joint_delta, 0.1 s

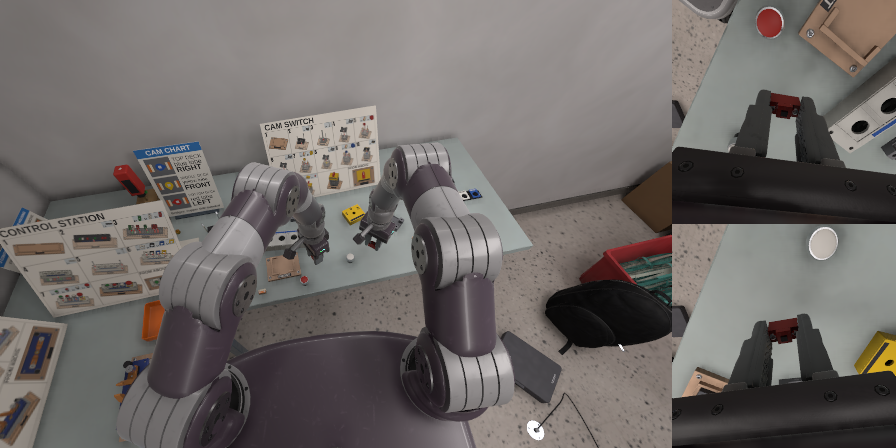R joints 0 51 31 76 2 21 38, 484 -189 75, 1 1 -100, 64 77 2, 27. L joints -25 57 23 77 -1 24 -34, 458 4 78, 0 0 -100, 87 50 0, 27. Torso joints 890. Base. Camera 15 -8 894, 56 -7 -82, -12 -99 0

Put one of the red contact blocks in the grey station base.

R519491497505494510487473 L484515492481505511511473 B500500500
